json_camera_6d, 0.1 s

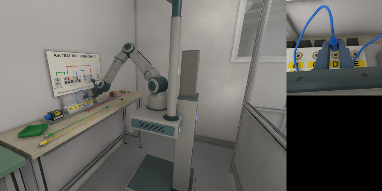R -484 11 1079, -83 35 43, 36 -24 90, 15. Base. Camera 376, -1 -97 -25
{"arm": {"position": [-0.484, 0.011, 1.079], "rotation": [-0.418, -0.906, -0.073, 0.360, -0.239, 0.902], "gripper": 0.015}, "base": [0.000, 0.000, 0.000]}

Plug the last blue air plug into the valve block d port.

{"arm": {"position": [-0.483, 0.016, 1.081], "rotation": [-0.418, -0.906, -0.073, 0.360, -0.239, 0.902], "gripper": 0.000}, "base": [0.000, 0.000, 0.000]}
